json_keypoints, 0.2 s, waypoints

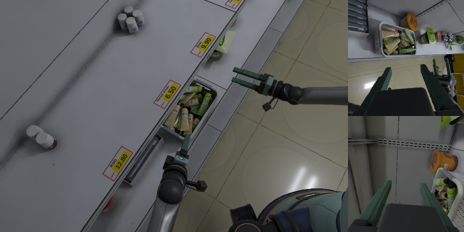R 631 78 259, 62 79 0, -1 0 -100, 60. L 376 333 330, 72 -26 -64, 47 -49 73, 60. Camera 69 323 1237, 42 2 -91, -20 -97 -11
{"right": {"points": [556.7, -16.2, 259.6, 631.0, 78.2, 299.4, 630.5, 78.4, 219.4]}, "left": {"points": [289.7, 364.5, 406.4, 395.2, 313.4, 358.9, 357.6, 352.8, 300.3]}}

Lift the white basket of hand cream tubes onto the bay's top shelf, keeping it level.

{"right": {"points": [557.4, -16.0, 243.9, 631.6, 78.3, 283.7, 631.2, 78.5, 203.7]}, "left": {"points": [289.7, 364.5, 390.1, 395.2, 313.4, 342.6, 357.6, 352.8, 284.0]}}
